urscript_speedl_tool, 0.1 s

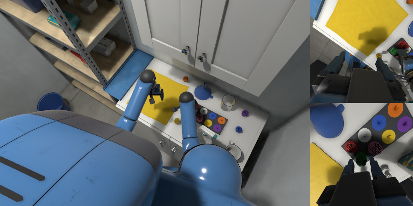R 98 1172 472, 19 98 9, 46 0 -89, 48. L -128 1036 508, 0 100 0, 100 0 -7, 94. Base. Camera 1246, -10 91 41, 99 11 0

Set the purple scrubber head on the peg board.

speedl(in_tool([0.120, 0.088, -0.163, 0.02, 0.01, -0.56]), a=5) # right
rq_move(126) # right
speedl(in_tool([0.000, 0.000, 0.000, 0.00, 0.00, 0.00]), a=5) # left
rq_move(0) # left
set_base([0.000, 0.000, 0.00])
